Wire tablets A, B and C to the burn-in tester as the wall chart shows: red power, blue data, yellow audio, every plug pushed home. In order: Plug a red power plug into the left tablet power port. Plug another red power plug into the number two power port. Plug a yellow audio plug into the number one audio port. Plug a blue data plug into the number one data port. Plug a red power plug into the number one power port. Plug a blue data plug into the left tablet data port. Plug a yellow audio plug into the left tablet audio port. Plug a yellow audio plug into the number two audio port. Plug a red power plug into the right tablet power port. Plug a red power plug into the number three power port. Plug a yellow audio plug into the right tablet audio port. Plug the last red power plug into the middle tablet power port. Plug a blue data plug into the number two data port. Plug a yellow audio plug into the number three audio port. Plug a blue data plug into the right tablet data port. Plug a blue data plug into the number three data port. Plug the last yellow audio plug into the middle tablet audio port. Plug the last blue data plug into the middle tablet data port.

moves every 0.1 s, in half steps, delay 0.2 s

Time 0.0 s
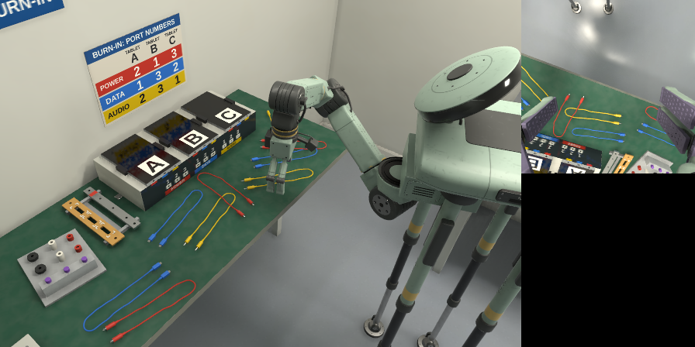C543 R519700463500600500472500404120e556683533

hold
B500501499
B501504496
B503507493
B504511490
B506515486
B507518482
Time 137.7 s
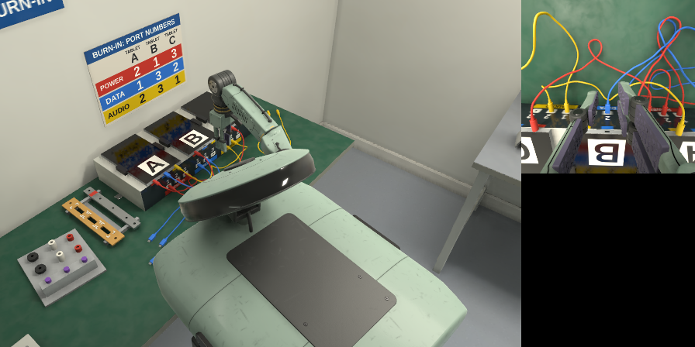C543 R474742548499600502441501419026e526709477

hold
hold
hold
R500500500
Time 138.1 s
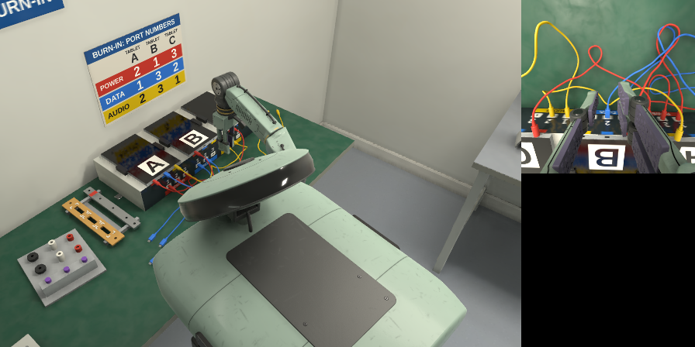C543 R475742548499600502441501419026e526708477

B500499500
B501497500
B501494500
B502490500
B502487500
B503484500
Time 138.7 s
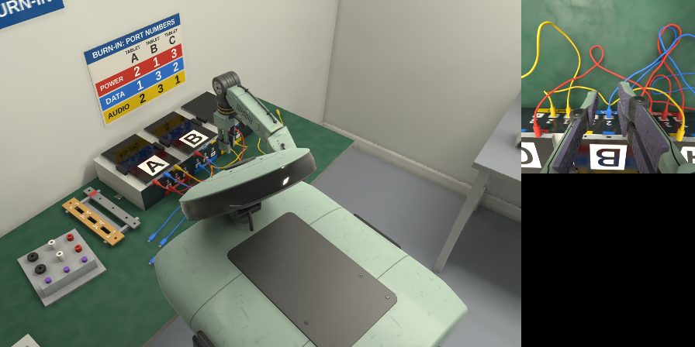C543 R476742550499600502441501419026e528708479

B504481500
B504478499
B504475499
B505472500
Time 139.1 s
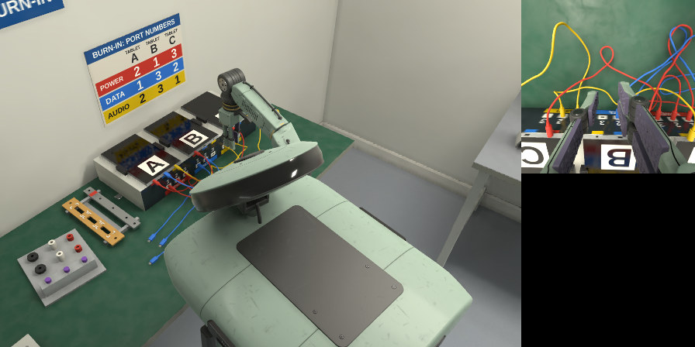C543 R481742556499600502441501419026e533708486

B506471500
B506469500
B506466499
B506464499
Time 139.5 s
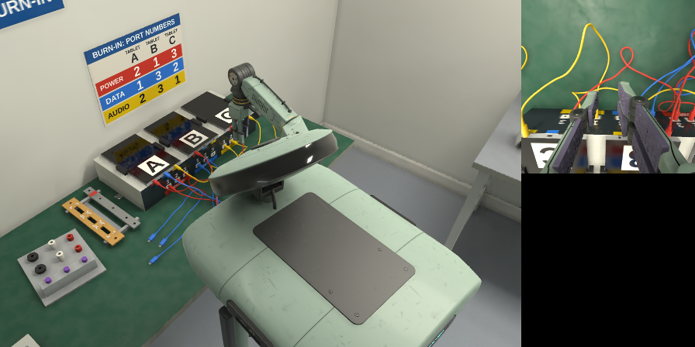C543 R489742566499600502441501420026e541708496

B507462500
B507460500
B507458499
B508457499
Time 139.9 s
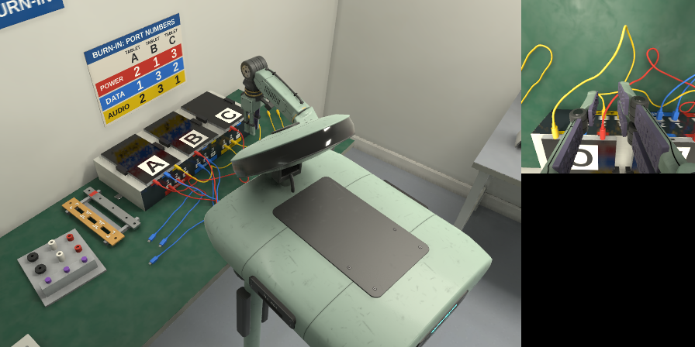C543 R499742579499600502441501420026e552708509

B508457500
B508456500
B508455499
B508455499
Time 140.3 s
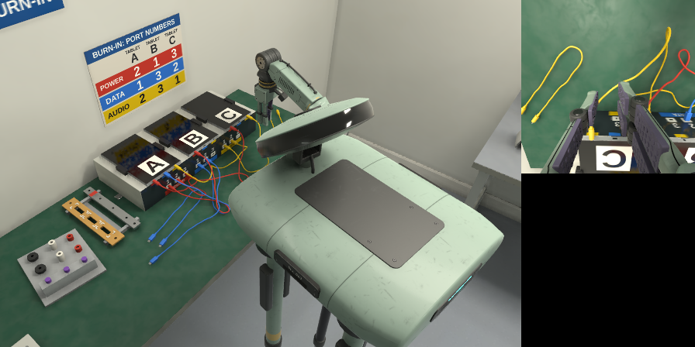C543 R511742594499600502440501420026e564708525

B509455500
B509455500
B508457499
B507457499
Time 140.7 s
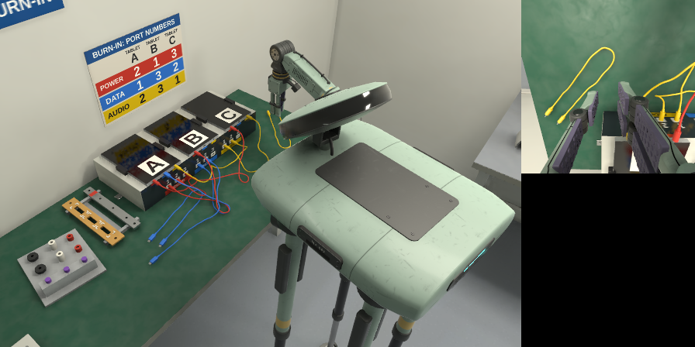C543 R524742610499600502440501420026e576708541

B507458500
B507459500
B507461499
B507462499
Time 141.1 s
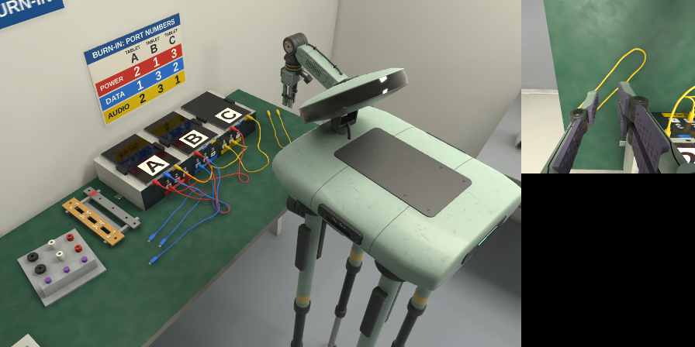C543 R536742625499600502440501420026e588708555

B507464500
B507467500
B506469500
B505471499
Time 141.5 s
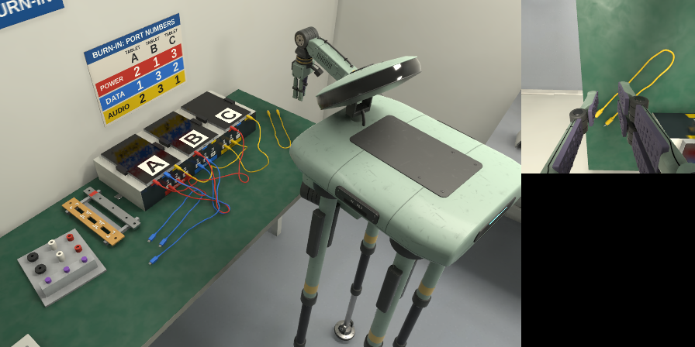C543 R547742638499600502440501420026e598708568

B504474499
B504476500
B504479500
B504482500
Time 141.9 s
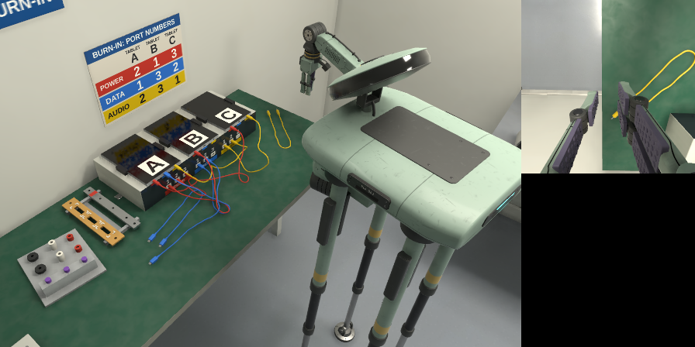C543 R555742648499600502440501420026e606708578

B503486500
B502489500
B501492500
B501495500
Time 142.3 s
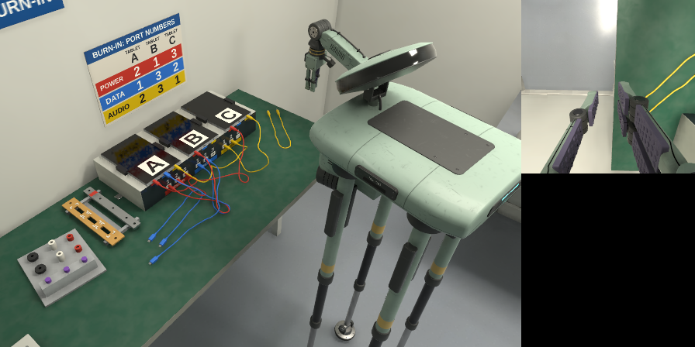C543 R559742654499600502440501420026e610708583

hold
hold
hold
hold
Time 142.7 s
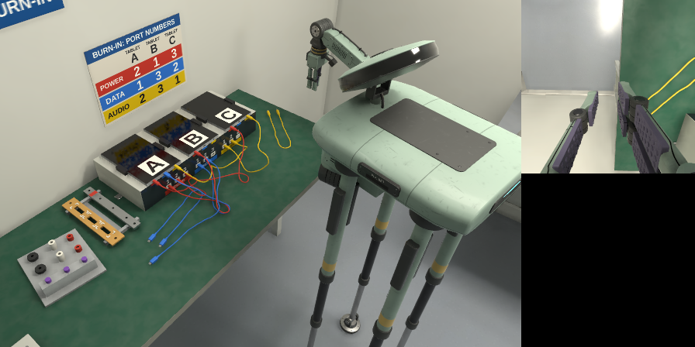C543 R560742656499600502440501420026e611708584

R494500501500502500500
R468500501498512500500
R440500501498522500500
R424500501500528500500
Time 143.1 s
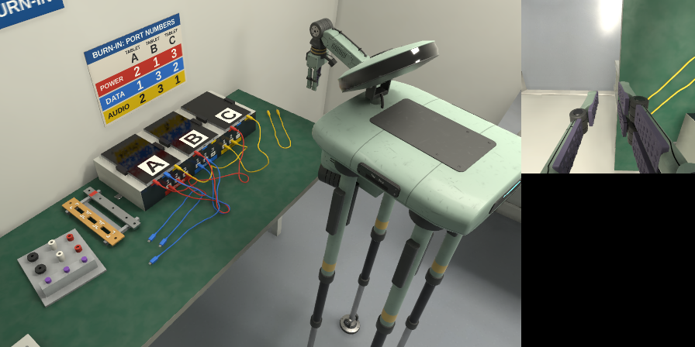C543 R559742656499600502438501421026e609708585

R416500501500532500500
R412502502500534500500e436490524
R410510502500534500500e434492522
R412528502500536500500e438504521
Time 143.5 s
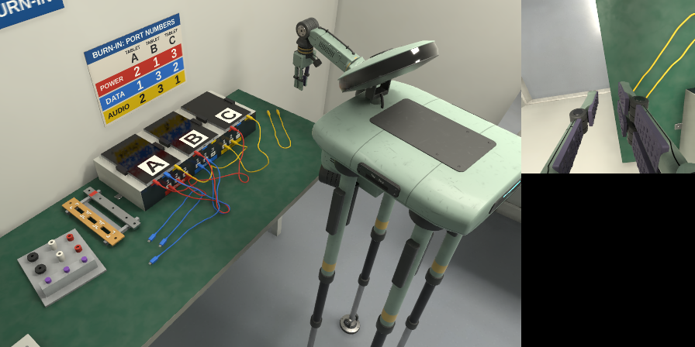C543 R542742656499600501423500437026e597707590

R424546503500536500500e451516518
R448564500500534500500e473528516
R468576501500532500500e491532513
R486574501500526500500e505532508
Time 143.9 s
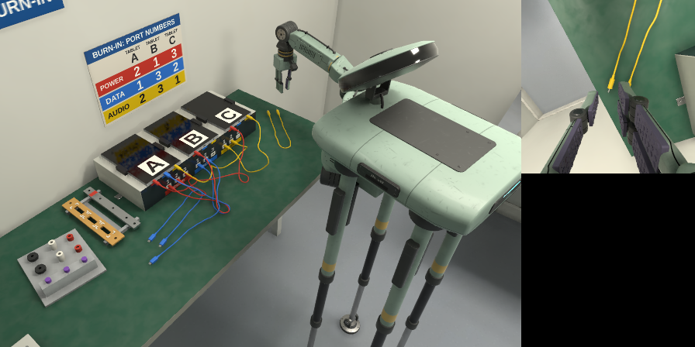C543 R524749656500600501408500460026e586710594

R498562500498520500500e508530505
R502536500e510520501
R502512500500504502500e508504499
R500500498
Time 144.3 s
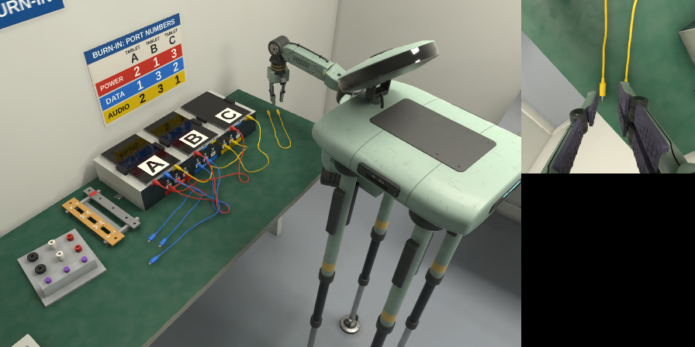C543 R522764656501600499403501477026e587716595

hold
R500504502
R506524503500498500500
R510544505500496500500
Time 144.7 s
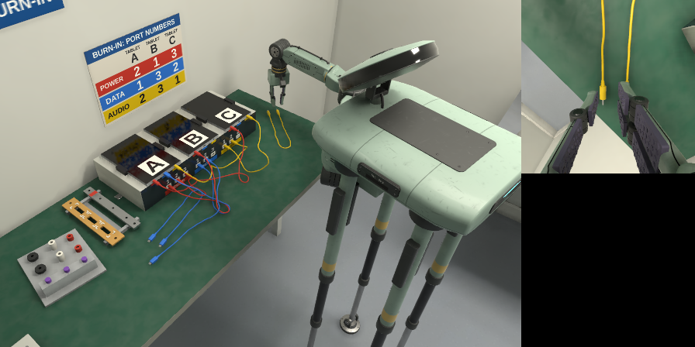C543 R522765656500600500402500478026e587716595

R510552505500496500500
R506550503
R504540500500498500500
R502530500500498500474
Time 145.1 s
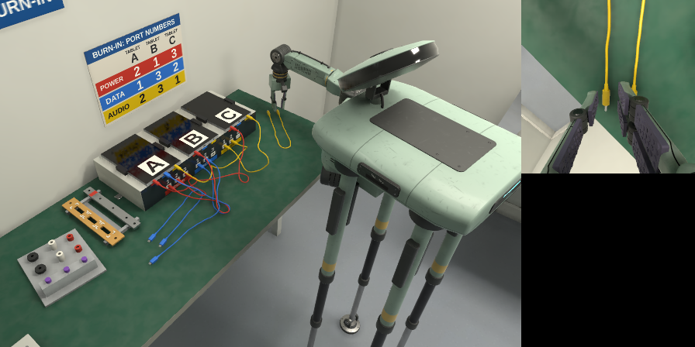C543 R524774657500600500403500476026e590722596

R500518500
hold
hold
hold
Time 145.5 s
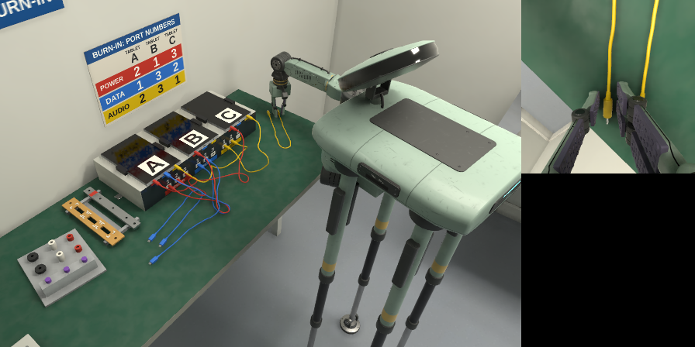C543 R524780657500600500403500475016e590724596

hold
hold
hold
hold
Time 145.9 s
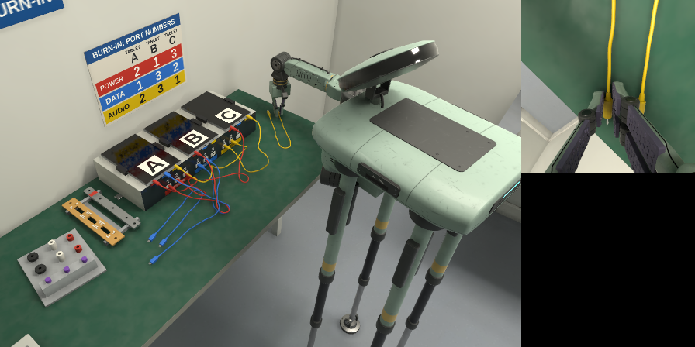C543 R524780657500600500403500475011e590724596

hold
R500470500e496478498
R500440500500498500500e494462495
R500424500502492500500
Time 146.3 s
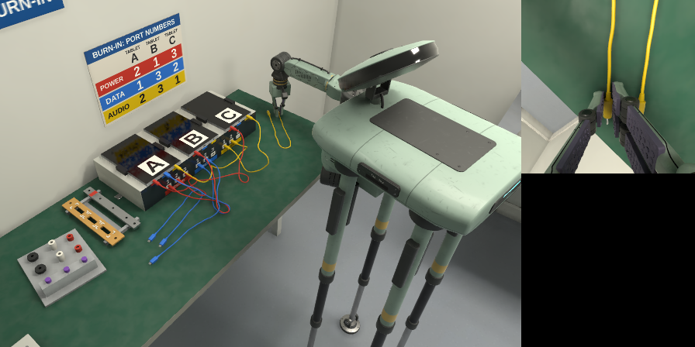C543 R524777657500600500403500475010e590723596

R502418500500486500500
R509412493500482498500
R520410480500480498500e511454485
R540428456500478500500e548460476
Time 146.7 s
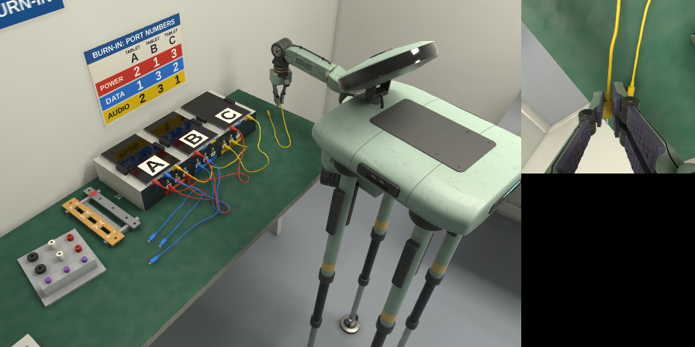C543 R525759657500600500406500466010e588714595

R556454433498478500500e579476467
R535480413498478500500e575488467
R501492396498476500500e558492473
R465500395498476498500e523494488
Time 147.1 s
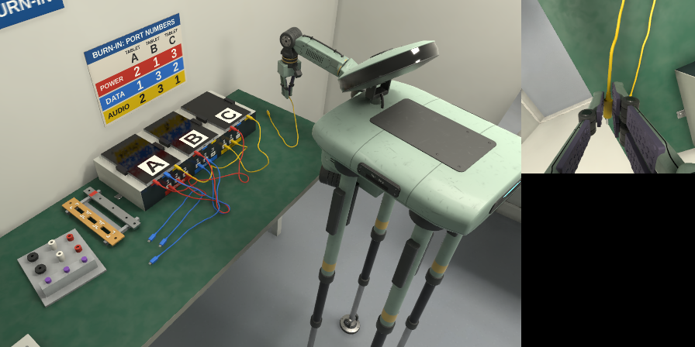C543 R533748643500600501413501450010e603708588

R441502403498476498500e496494500
R428502412496478500500e475496510
R421502419496478502500e463494513
R419502421498478500500
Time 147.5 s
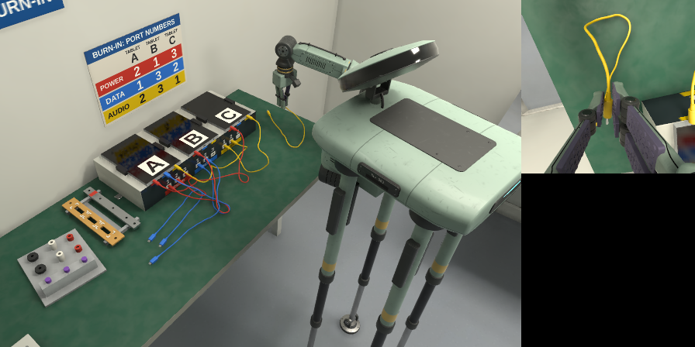C543 R523748622501600501423501436010e604706587

R421500425500478500500
R423500426500478502500e447494515
R426504428498480502500e445492513
R434516435498488500500e447498513
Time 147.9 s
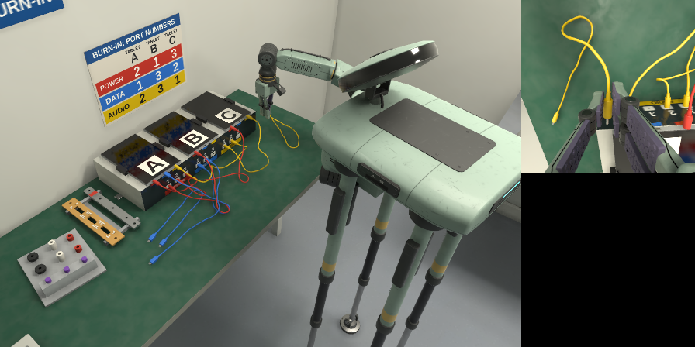C543 R505748605500600501435501424010e593705590

R441532445498494500500e451504512
R459554463
R481570484
R494572497500500502500
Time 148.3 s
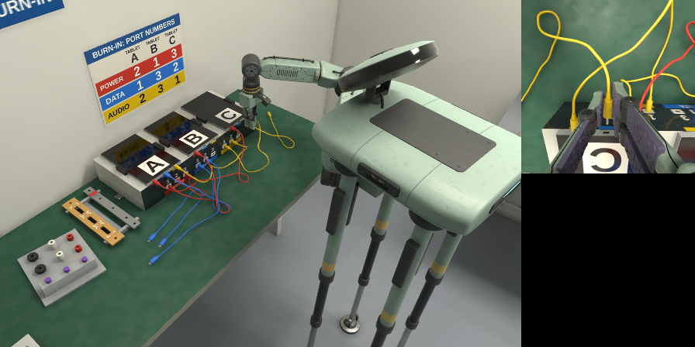C543 R493755593501600500440501420010e582705593

R496566500
R490554505e493520507
R487538511
R491518509
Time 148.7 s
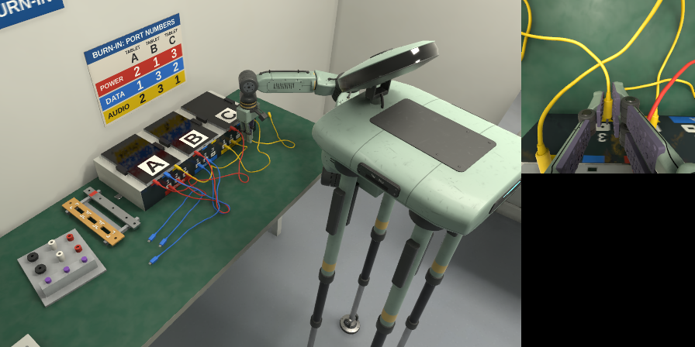C543 R491769593500600500440500420010e581712595

hold
hold
hold
R500500504
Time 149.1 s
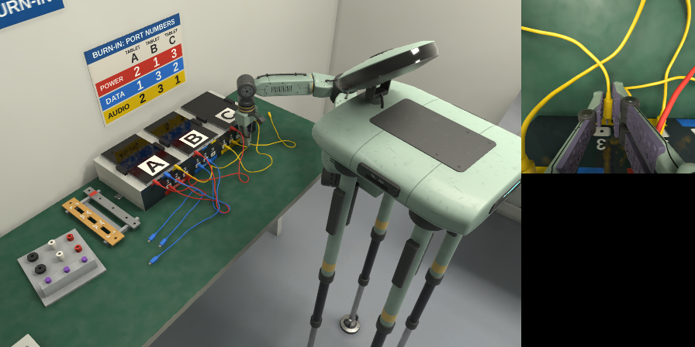C543 R490772594500600500440500420010e580713596

R499502508
R497502512
R497500512
R497500510
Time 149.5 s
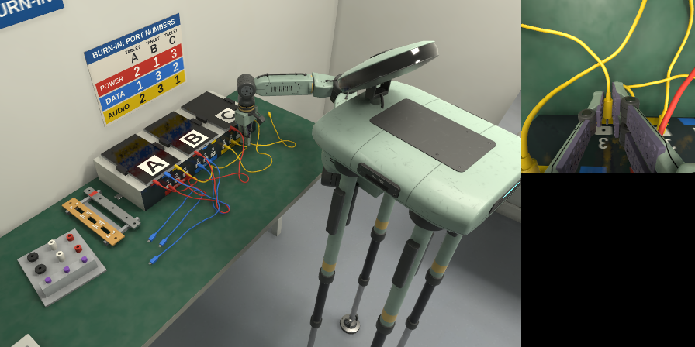C543 R490772596500600500440500420010e580714596

R497502510
R495502508
R491500507
R490498505
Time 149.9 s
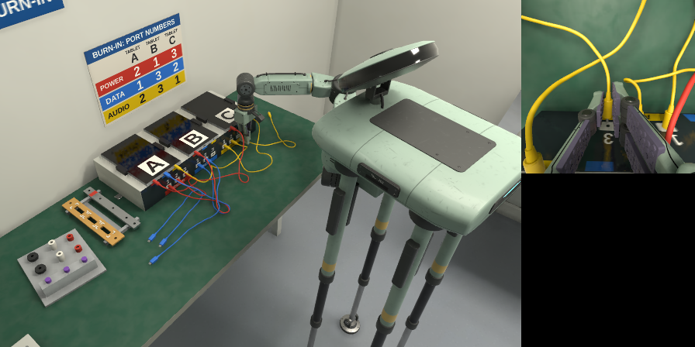C543 R489772598500600500440500420010e579714596

R491500507
R491500509
R489500511
R489500511
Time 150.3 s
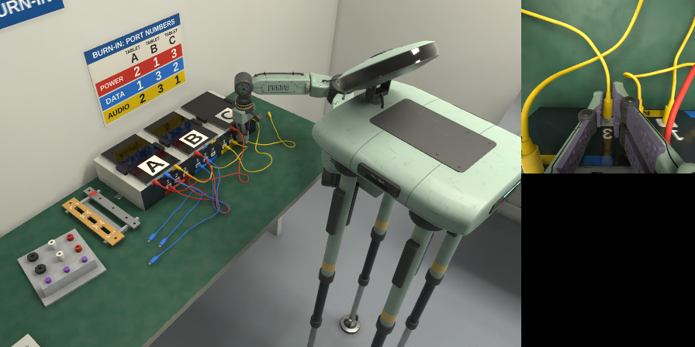C543 R487772599500600500440500420010e577715596

R487500511
R485500513
R485500513
hold
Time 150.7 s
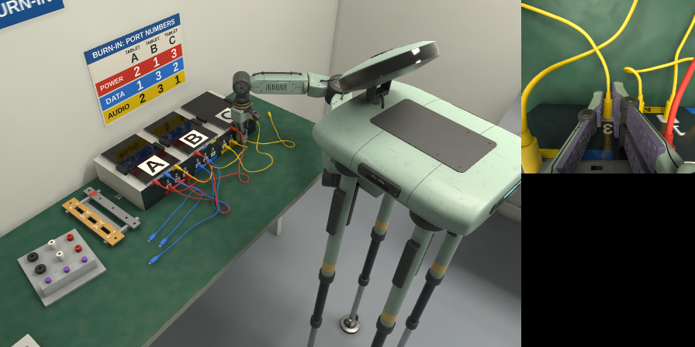C543 R486772600502600499440500420010e575715597

hold
R494500505
R500500500502500504516
R502500500
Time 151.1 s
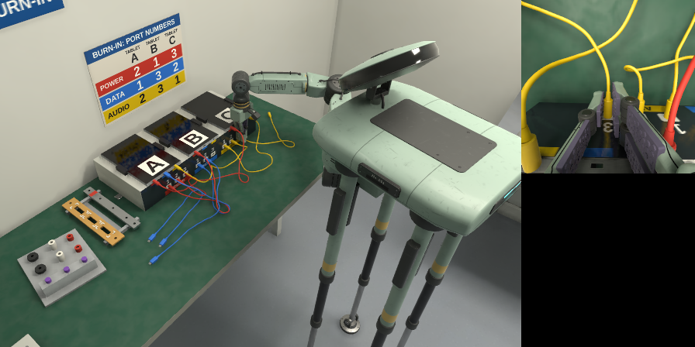C543 R486772600502600500440501420010e575715597

hold
hold
hold
hold
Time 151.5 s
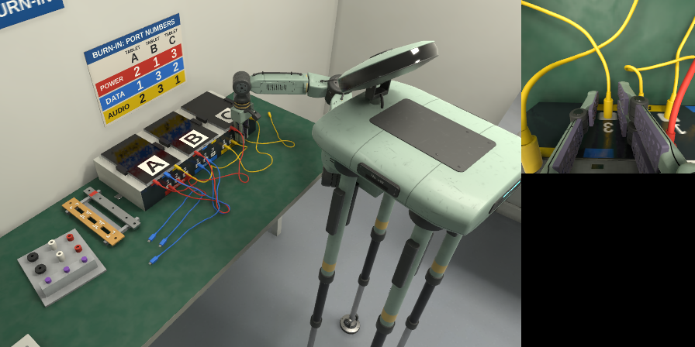C543 R486772600500600500441500420026e576715597

R500496500
R502470498e501476494
R502442498
R502422496
R499420490
